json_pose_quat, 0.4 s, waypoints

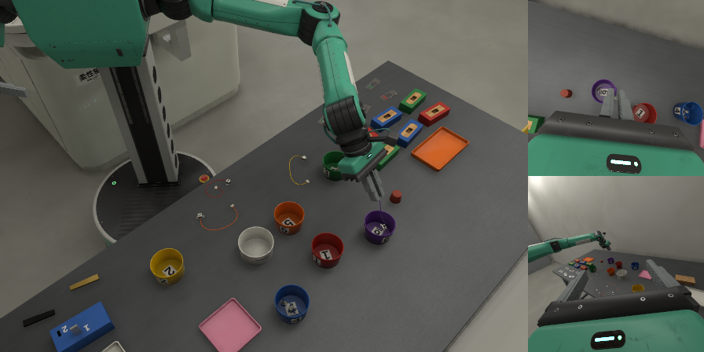R 549 -55 414, 23 97 -7, 97 -23 1, 110. L 630 726 184, 40 39 -83, 70 -72 -1, 9. Camera 1259 443 1010, -65 2 -76, 5 100 -1
{"right": {"position": [0.549, -0.055, 0.414], "rotation": [0.419, -0.572, -0.457, -0.537], "gripper": 0.110}, "left": {"position": [0.630, 0.726, 0.184], "rotation": [0.113, -0.887, -0.358, -0.269], "gripper": 0.009}}

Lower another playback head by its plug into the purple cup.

{"right": {"position": [0.548, -0.054, 0.414], "rotation": [0.419, -0.571, -0.457, -0.538]}, "left": {"position": [0.631, 0.662, 0.152], "rotation": [0.112, -0.889, -0.354, -0.269], "gripper": 0.000}}
